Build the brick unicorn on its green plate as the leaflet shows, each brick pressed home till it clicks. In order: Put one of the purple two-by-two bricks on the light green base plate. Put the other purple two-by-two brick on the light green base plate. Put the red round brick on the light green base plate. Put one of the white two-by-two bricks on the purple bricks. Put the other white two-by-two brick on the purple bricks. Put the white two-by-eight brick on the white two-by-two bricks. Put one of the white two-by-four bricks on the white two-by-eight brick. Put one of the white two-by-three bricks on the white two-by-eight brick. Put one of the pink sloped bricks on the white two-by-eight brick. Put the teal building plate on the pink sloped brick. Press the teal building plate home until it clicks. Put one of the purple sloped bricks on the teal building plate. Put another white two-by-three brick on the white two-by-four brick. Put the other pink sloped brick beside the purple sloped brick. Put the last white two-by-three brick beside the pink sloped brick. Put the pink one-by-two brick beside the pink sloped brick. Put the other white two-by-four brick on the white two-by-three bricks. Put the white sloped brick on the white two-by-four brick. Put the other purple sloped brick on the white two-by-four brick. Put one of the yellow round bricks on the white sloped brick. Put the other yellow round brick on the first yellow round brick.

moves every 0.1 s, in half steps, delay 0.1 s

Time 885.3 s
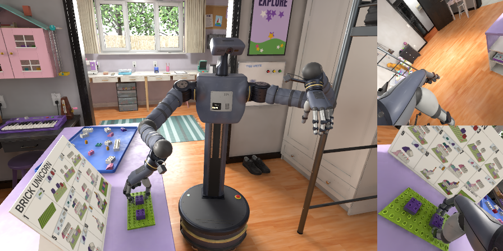C521 R453645427500600500403500475041t514518624i523574625m506575626r490542557l478541552e449606509 L620578451500600500505500600096t515512623i521394624m504394625r487393622l472396602e672574519

R478438517500498500500r500499503l501497504
R459430535500494500500r500501504l501498505
R439436551500492500500
R428448561500492500500r500500503l500500502e426474557
R424458563501492498500l500500501
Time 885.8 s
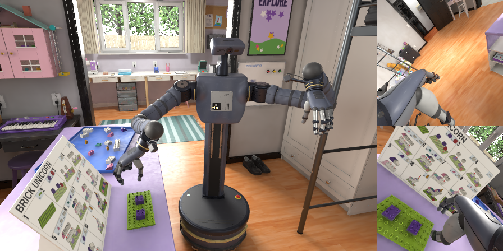C521 R442628436499600499405499470050t515514624i523579625m506580626r490541563l479539558e439601515 L620578451500600500505500600096t515512623i521394624m504394625r487393622l472396602e672574519

R423462565503490499500r500500502l500500501
R423462565502490501500r500499501
R423462565500490500500r500499501 L500500500
R420468565500490500500
R419472567501492498500
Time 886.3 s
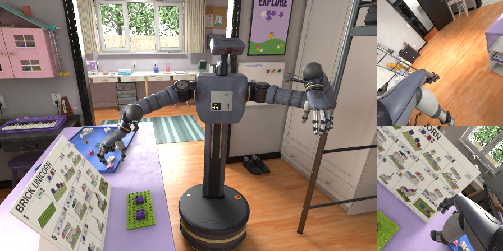C521 R421618454499600499408499461050t515514624i523579625m506580626r490540566l479539559e420593536 L620578451500600500505500600096t515512623i521394624m504394625r487393622l472396602e672574519

R418478569501492498500
R418484569500490500500
R418492569500490500500
R418496569500490500500m501500500
R418502569500490500500
